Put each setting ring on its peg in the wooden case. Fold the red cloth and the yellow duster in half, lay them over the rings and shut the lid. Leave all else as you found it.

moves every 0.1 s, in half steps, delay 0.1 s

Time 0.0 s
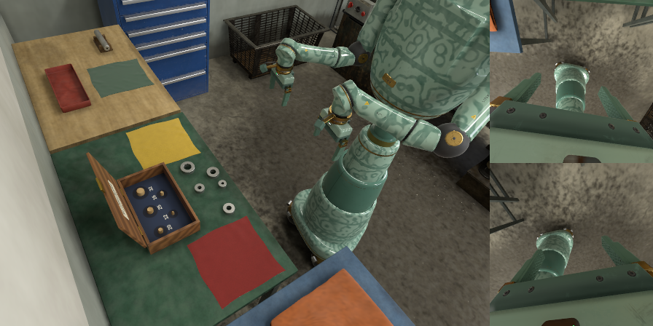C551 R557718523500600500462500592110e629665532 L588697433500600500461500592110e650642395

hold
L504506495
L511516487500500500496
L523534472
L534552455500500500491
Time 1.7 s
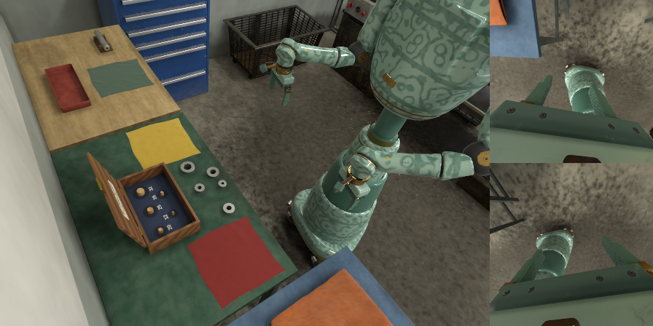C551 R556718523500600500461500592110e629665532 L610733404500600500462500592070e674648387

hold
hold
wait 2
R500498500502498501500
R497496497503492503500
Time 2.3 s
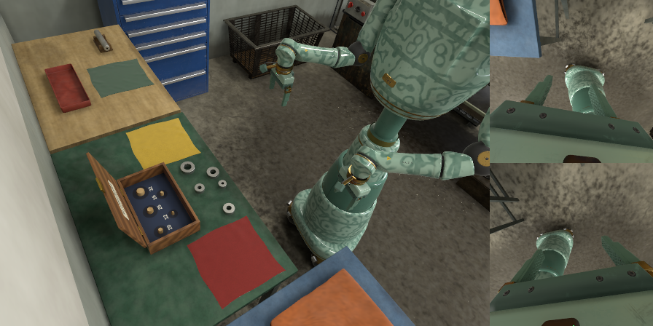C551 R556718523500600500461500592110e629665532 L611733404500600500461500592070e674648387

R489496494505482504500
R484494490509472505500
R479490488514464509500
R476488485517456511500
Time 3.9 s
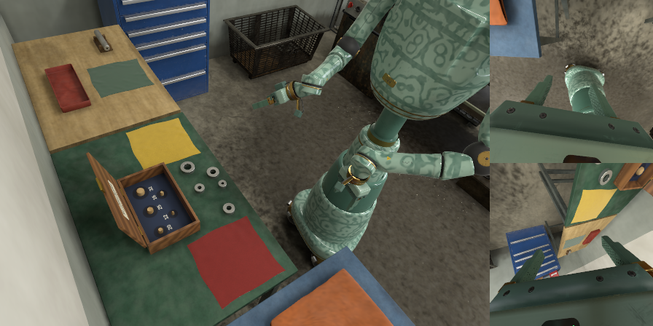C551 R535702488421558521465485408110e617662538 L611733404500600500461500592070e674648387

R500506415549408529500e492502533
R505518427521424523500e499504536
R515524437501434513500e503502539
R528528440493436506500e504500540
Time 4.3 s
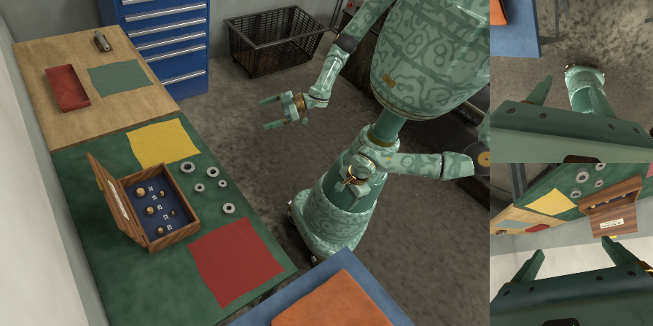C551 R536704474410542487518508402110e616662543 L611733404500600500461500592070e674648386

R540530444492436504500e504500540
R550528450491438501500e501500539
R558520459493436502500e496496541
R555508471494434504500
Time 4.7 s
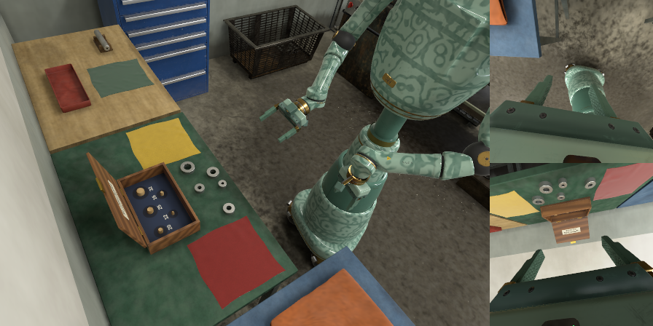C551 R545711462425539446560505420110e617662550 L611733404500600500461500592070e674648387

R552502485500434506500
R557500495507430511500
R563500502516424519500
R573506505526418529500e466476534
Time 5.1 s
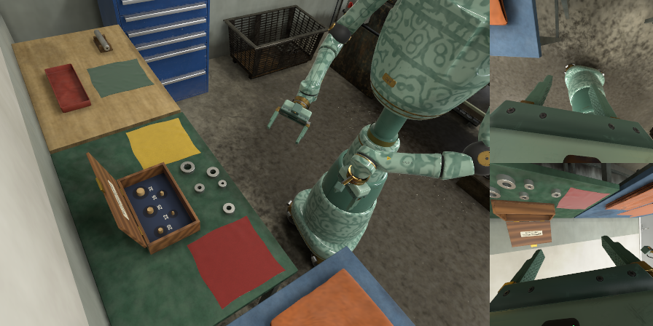C551 R557712459457537418590514460110e614660559 L611733404500600500461500592070e674648387

R581518511534412540500e466478522
R585534525543404550500e465476515
R574544542546402555500e460474509
R556552563548404556500e460474504
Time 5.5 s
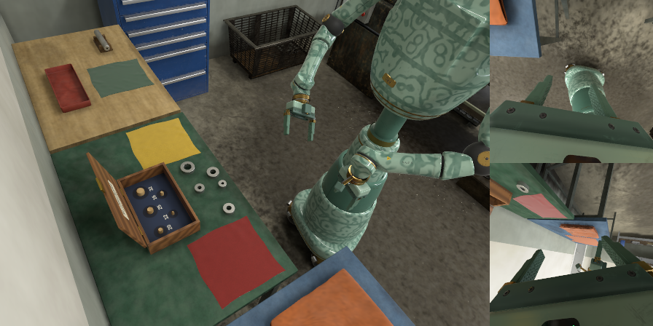C551 R576719464504559419578548539110e604653565 L611733404500600500461500592070e674648387

R534552581549410552500e463472503
R510548593548418548500e467472503
R491542599548426543500e470474502
R477532598546434538500e471478502
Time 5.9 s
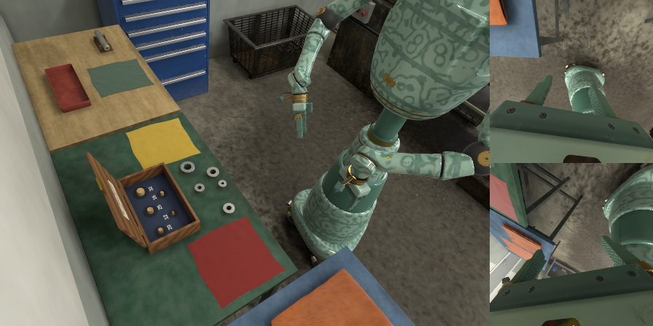C551 R580729481517584449527546585110e599649566 L611733404500600500461500592070e674648387

R466522592543442535500e476480502
R461514584538450529500
R460506573534458523500
R463500561529468519500
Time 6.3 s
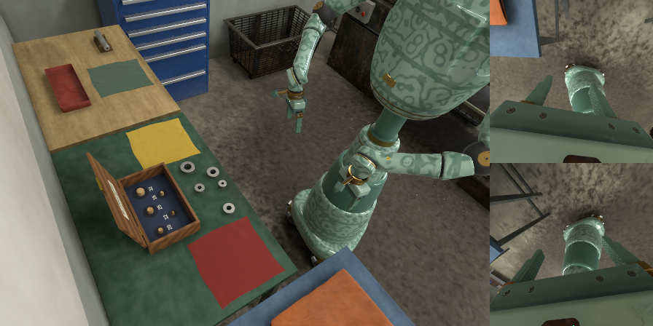C551 R572734502508599486476516596110e593644567 L611733404500600500461500592070e674648387

R467496548522476516500
R475494533517482513500
R484496520511490506500
R493498508506496502500
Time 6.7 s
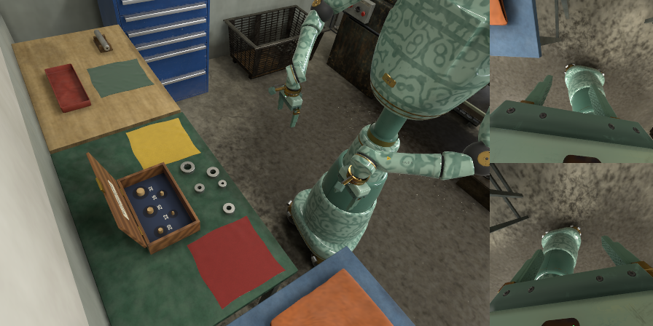C551 R566733510501600499462501592110e591642567 L611733404500600500461500592070e674648387

R499498502
hold
hold
hold
hold
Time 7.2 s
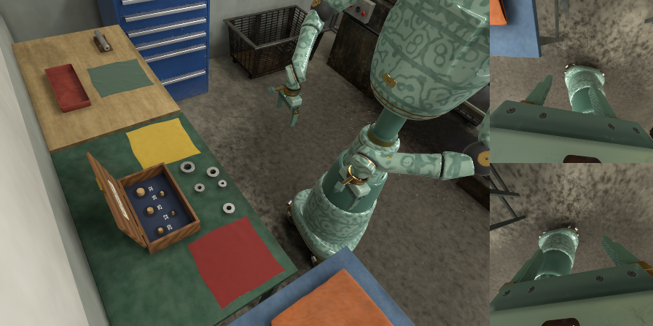C551 R566733510500600500462500592110e591642567 L611733404500600500461500592070e674648387

L500498500
Re500506504 Le502504494
hold
R500498500e499510508 Le505510493
Re497510509 Le505512491
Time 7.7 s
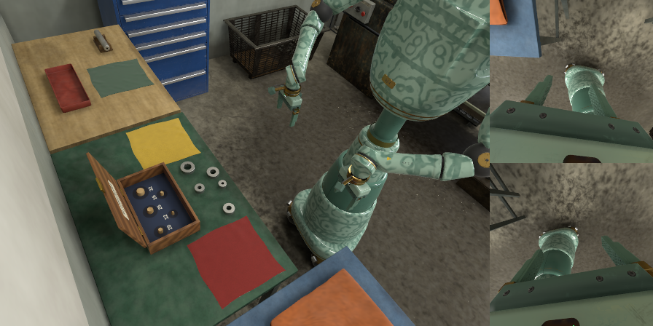C551 R566733510500600500462500592110e591643568 L610733404500600500461500592070e674649386

Re495512509 Le503514491
Re495510509 Le503512491
Re494514511 Le504514489
Re493516512 L500498500e505518487
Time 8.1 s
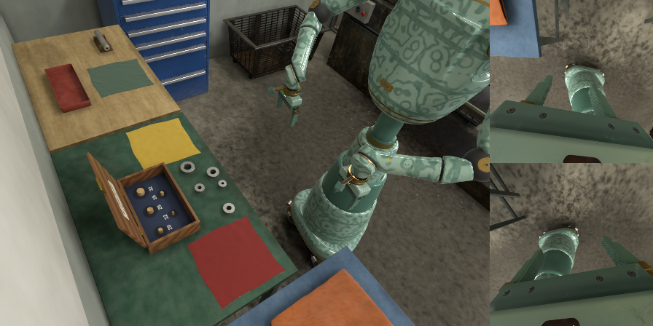C551 R566733510500600500462500592110e590645570 L611733404500600500461500592070e675652384

Re493516512 Le505520487
R500498500e493518512 Le505520487
Re493518512 Le503522486
Re491520512 Le503524486
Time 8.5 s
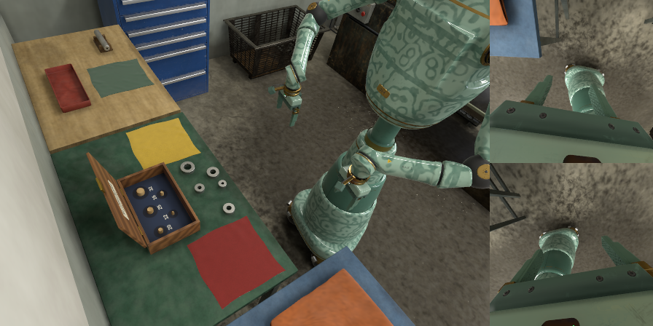C551 R566733510500600500462500592110e589649572 L611733404500600500462500592070e676656381

Re491522512 Le502524484
Re491522512 Le502524484
Re491522512 Le501526485
R500498500e490522511 Le499526485
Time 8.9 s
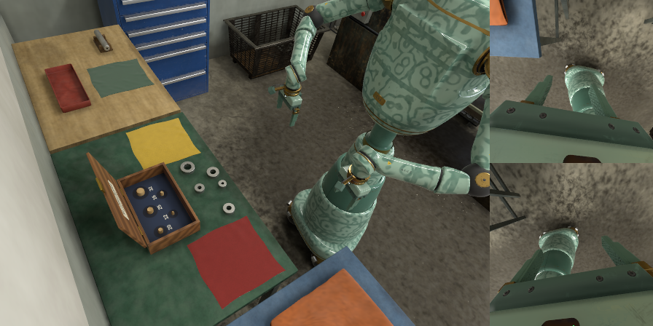C551 R566733510500600500462500592110e586654575 L611733404500600500462500592070e676662377

Re490524511 Le499526485
Re490524509 Le499526485
R497500501e490522509 Le497524484
R500500500500500500500e488522508 Le497524484
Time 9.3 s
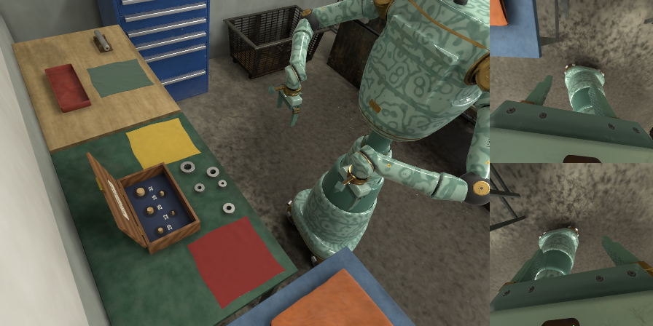C551 R566733510500600500462500592110e584659578 L610733404500600500461500592070e676668374

R500498500e488522508 Le497524484
Re489524507 Le495524485
Re489524507 Le495524485
R500500500e489524507 L500500500500500500500e495524485
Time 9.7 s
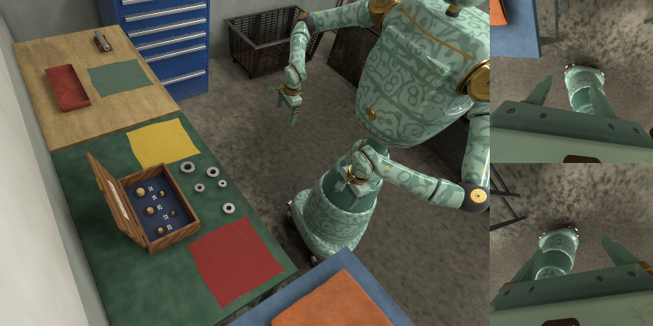C551 R566733510500600500462500592110e582664579 L610733404500600500461500592070e675673371

Re488524504 L500500500e495524485
Re488522504 Le492524486
Re488522504 Le492522486
Re488522504 Le490522486
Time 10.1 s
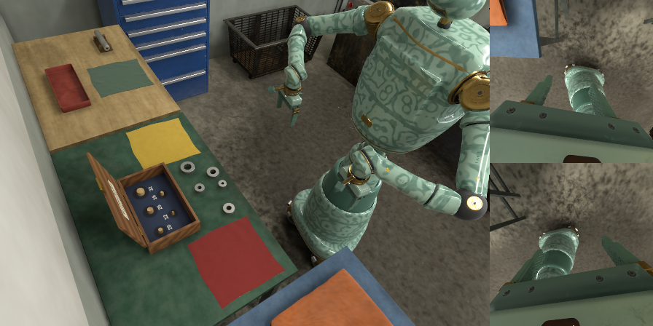C551 R566733510500600500462500593110e580668580 L610733404500600500461500592070e674677369

Re488522504 Le490522486
R500500500e486522503 Le490520486
Re487522501 Le488520485
Re487522501 L500500500e488520485
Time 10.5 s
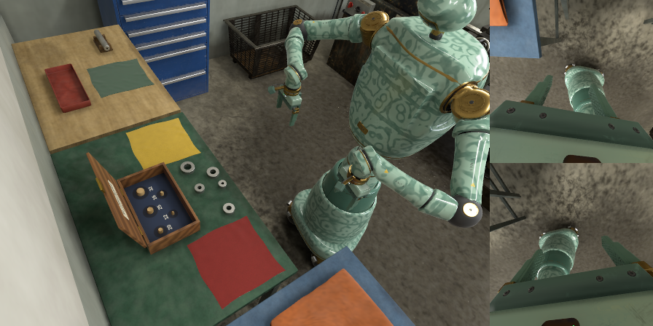C551 R566733510500600500462500593110e577674582 L610733404500600500462500592070e671683365

R500500500e487522501 Le488520487
Re487520501 Le488520487
Re487520501 Le488518487
R499502502e487520501 Le488518487
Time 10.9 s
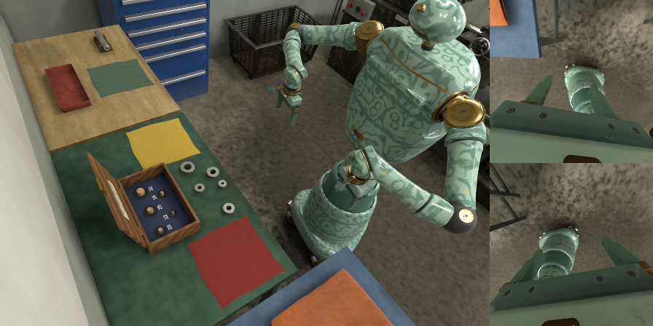C551 R566733510500600500462500593110e575677582 L610733404500600500461500592070e670686363

Re485520499 Le488518487
R500500500502498501500e487518500 Le489514490
Re490514498 L500502500e490510492
R502500501500500500500e492510499 Le492510493
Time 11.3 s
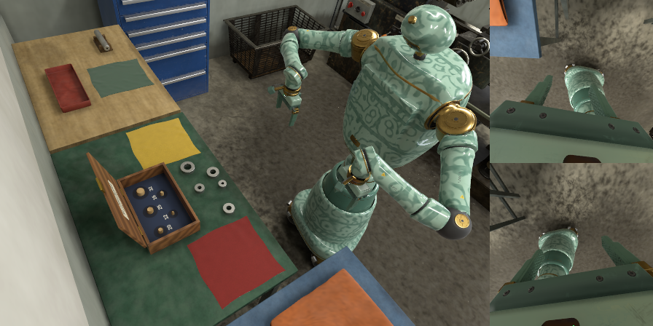C551 R566733510500600500461500592110e572681582 L610733404500600500461500592070e667689360

R502502501e493510502 Le492510493
Re494510500 Le494508493
Re494508500 Le495506496
hold
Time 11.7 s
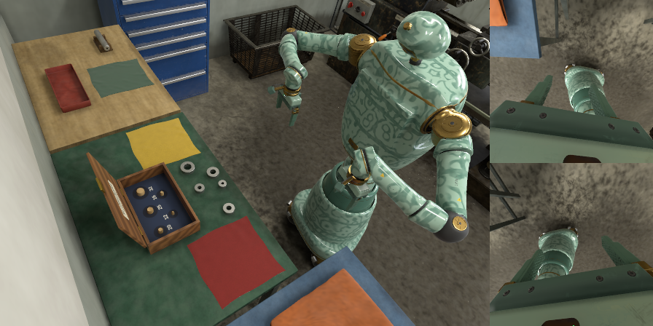C551 R566733510500600500462500592110e570684582 L610733404500600500461500592070e665691358

R502502501e496504499 Le497504497
Re496502499
hold
hold
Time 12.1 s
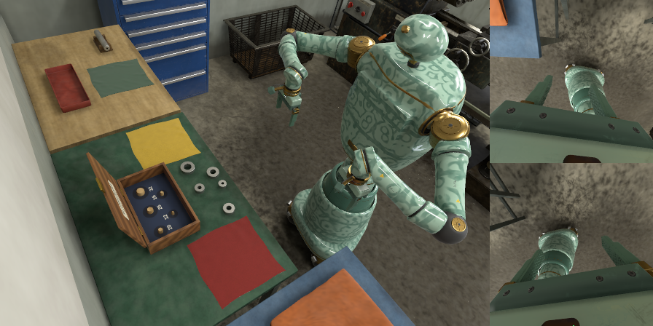C551 R566733510500600500462500592110e569684582 L610733404500600500462500592070e665692358

hold
hold
B501500500
B503499501
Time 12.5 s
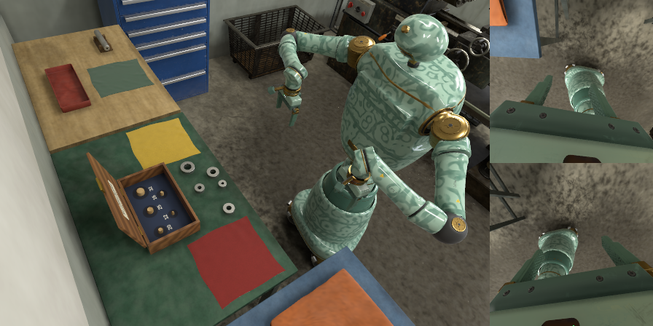C551 R566733510500600500462500592110e569684582 L610733404500600500461500592070e664692358

B505498501
B506497501
L500500500 B508497502
B510497502
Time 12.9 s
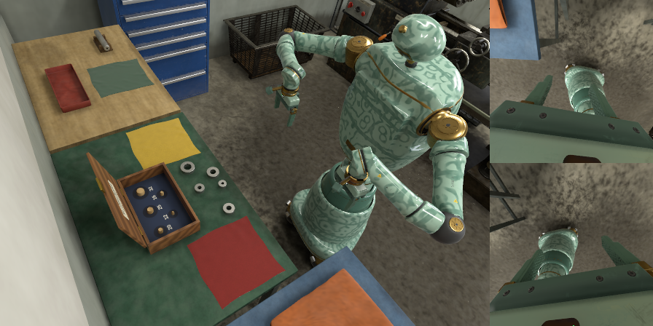C551 R563733510500600500461500592110e566684581 L608733404500600500461500592070e662692358

B512496502
B513495503
B515494503
B517494503
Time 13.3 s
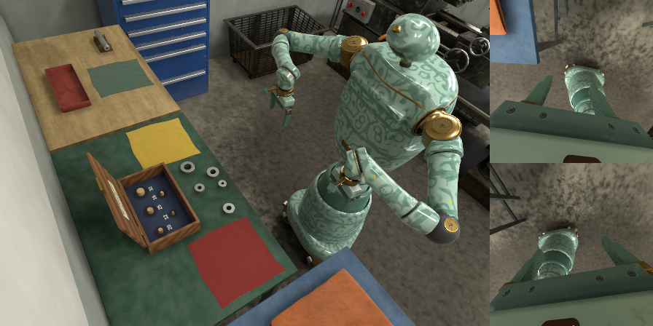C551 R557733508500600500461500592110e559684580 L603733403500600500460500592070e657692357

B518493504
B520493504
B521492505
B522492505
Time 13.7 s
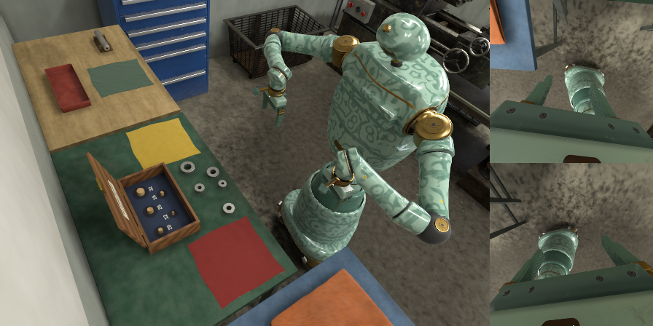C551 R548733506500600500459500591110e549684578 L595733401500600500459500591070e650692357

B524491505
B525491505
B526491505
B527490505
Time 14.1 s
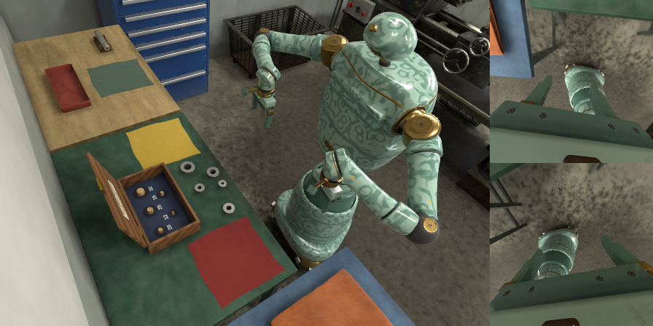C551 R538733504500600500458500591110e540684577 L586733400500600500458500591070e643692356

B528489506
B529490506
B529490506
B530489506
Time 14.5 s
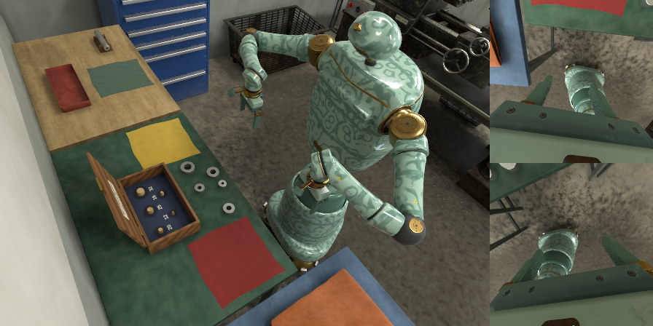C551 R523733501500600500457500590110e523684573 L573733397500600500456500590070e630692355

B531489507
B531489507
B531488506
B531488506
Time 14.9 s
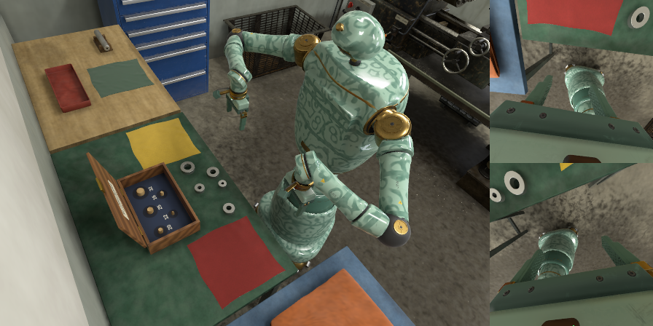C551 R511733498500600500455500589110e511684570 L563733395500600500455500589070e622692353

B531489507
B531489507
B531489506
B531489506
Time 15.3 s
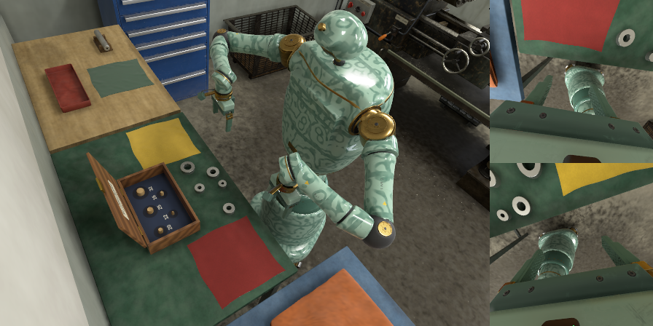C551 R497733494500600500453500588110e495684566 L551733392500600500453500588070e610692352

B531489506
B530489506
B529489506
B528489506
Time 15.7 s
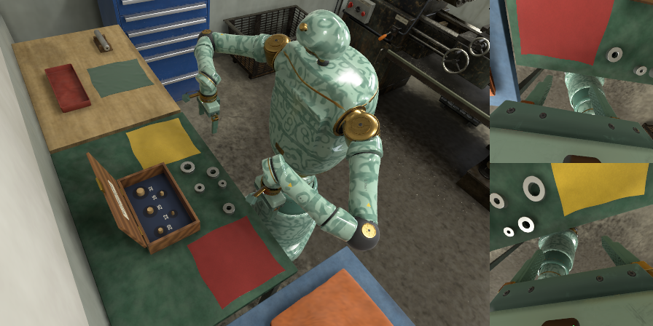C551 R483733490500600500452500588110e480684562 L539733389500600500451500587070e599692350

B528490506
B527490506
B526490506
B525491505
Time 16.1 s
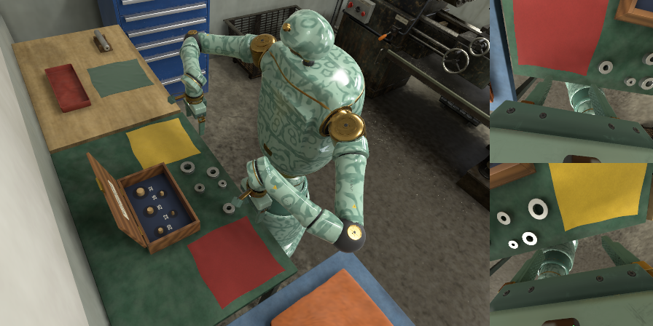C551 R470733486500600500450500587110e466684558 L528733386500600500450500587070e589692348

B524492504
B522492504
B521492505
B519493505
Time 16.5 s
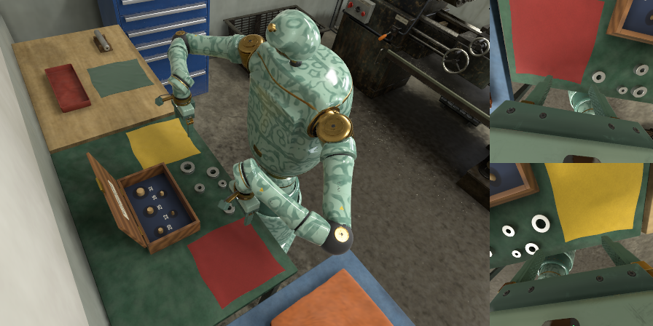C551 R460733483500600500449500586110e454684555 L519733384500600500449500586070e580692346

B518494504
B516494503
B515494503
B513495503
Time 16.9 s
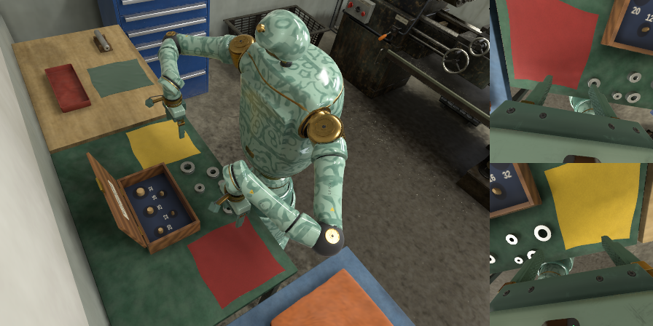C551 R451733480500600500448500585110e443684551 L511733382500600500448500585070e572692345

B511496502
B510496502
B508497502
B506498501
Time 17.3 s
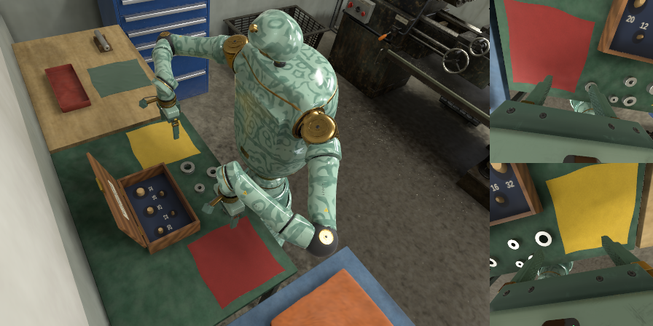C551 R447733478500600500447500585110e438684550 L508733380500600500447500585070e569692344

B504499500
hold
hold
hold
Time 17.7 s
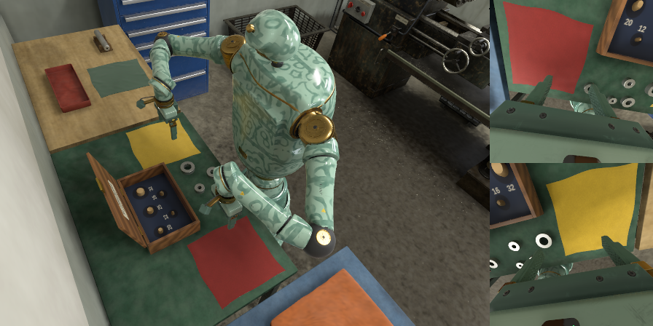C551 R446733478500600500447500585110e437684549 L507733380500600500447500585070e568692344

E502497
E506491
E510486
E509487
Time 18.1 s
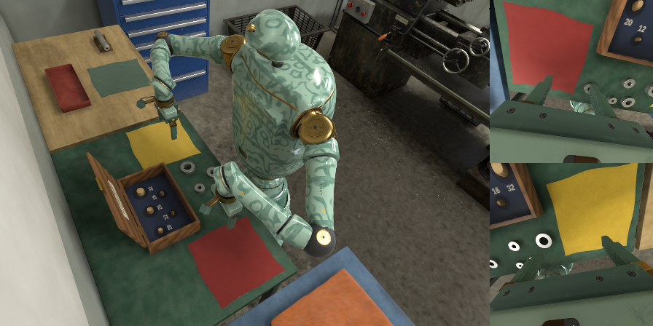C551 R446733478500600500447500585110e437684549 L507733380500600500447500585070e568692344

hold
hold
hold
hold
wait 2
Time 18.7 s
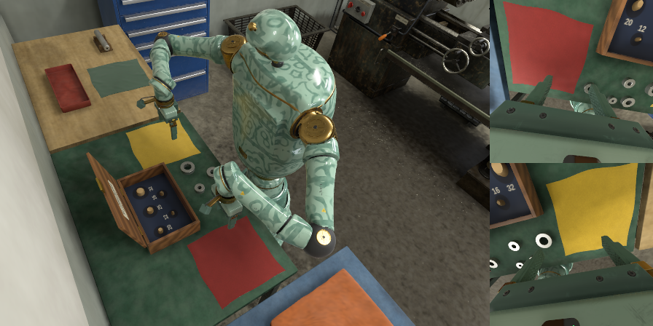C551 R446733478500600500447500585110e437684549 L507733380500600500447500585070e568692344

L503508511
L505522526
L508538547
L510552563500500500497
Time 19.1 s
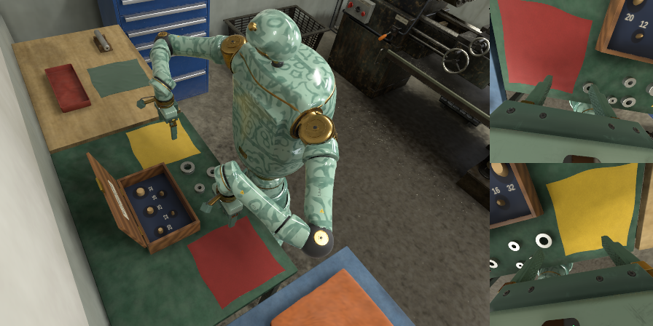C551 R446733478500600500447500585110e437684549 L507738386500600500447500585070e566695345

L512562576
L512564580
L511562577e475562536
L511558570502498501500e481562538
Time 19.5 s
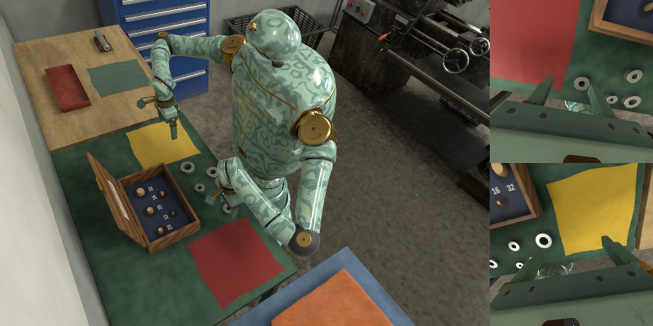C551 R446733478500600500447500585110e437684549 L510752402500600500447500585067e560707351

L510544553e488546530
L507528535e492528521
L503512518e497512512
hold
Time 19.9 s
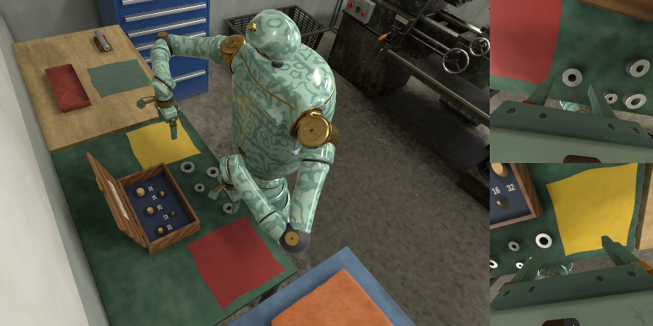C551 R446733478500600500447500585110e437684549 L511759410500600500446500584067e558714356

L502500501
hold
hold
L500510500
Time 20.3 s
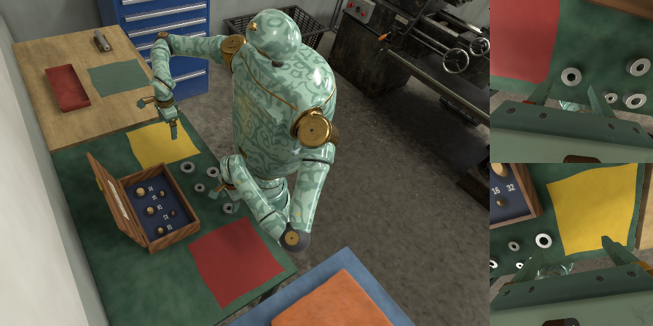C551 R446733478500600500447500585110e437684549 L511759410500600501446500584067e558714356

L502522501
L503538502
L503550502
L503544502
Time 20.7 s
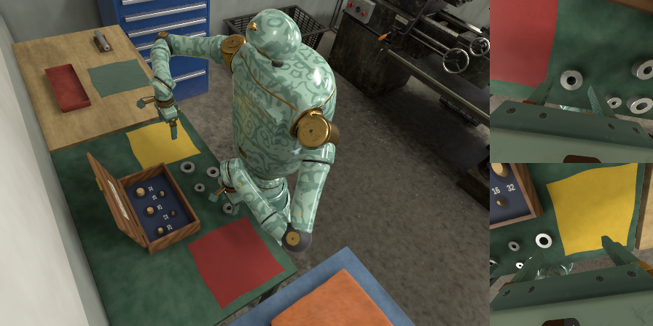C551 R446733478500600500447500585110e437684549 L511765410500600501446500584067e560716358

L501530503499500502500
L501514503
L502504501
hold
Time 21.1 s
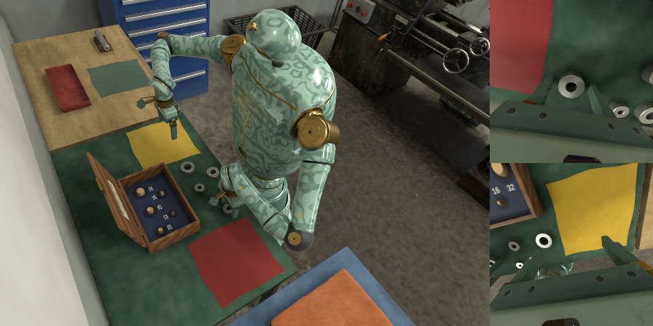C551 R446733478500600500447500585110e437684549 L511771411500600500446500584067e563720360

L500498500500500500469
hold
hold
hold
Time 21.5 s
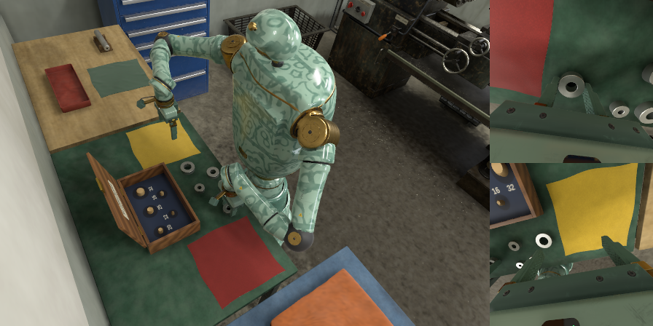C551 R446733478500600500447500585110e437684549 L511771411500600500446500584046e563720360

L500498500
L498486499
L495470497
L480448490
L461432483
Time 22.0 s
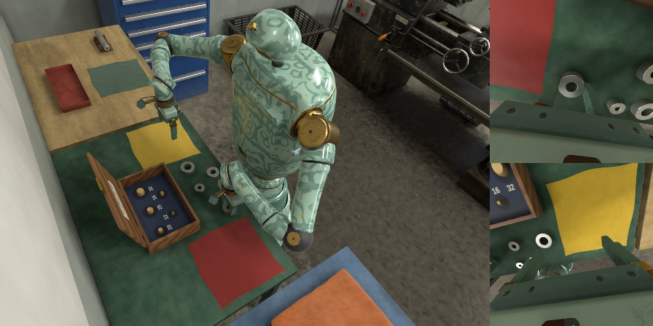C551 R446733478500600500447500585110e437684549 L510767410500600500446500584046e562719359

L439430474e443460486
L424438467e441462492
L414454461e444470499
L407472456e448480508
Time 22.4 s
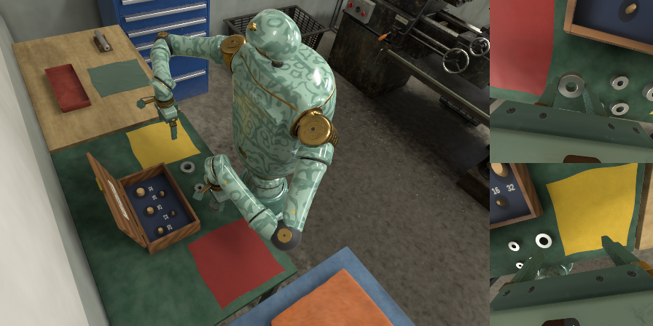C551 R446733478500600500447500585110e437684549 L494752403500600500446500584046e548709356

L403488456e449492518
L398494456e448496527
L398498456e445498532
L399500454e443496535
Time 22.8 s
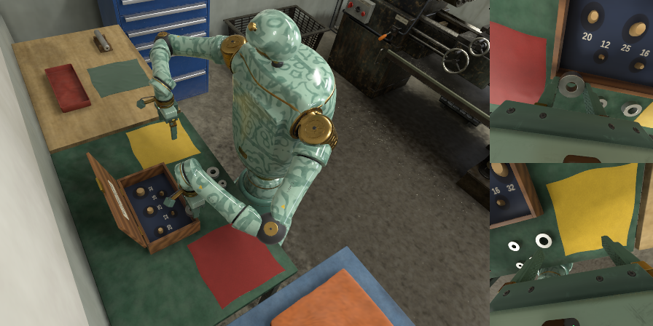C551 R446733478500600500447500585110e437684549 L475750394501600501446500584046e539708359

L401500455e441494539
L406498458e441490541
L428498467
L454498479496500502500
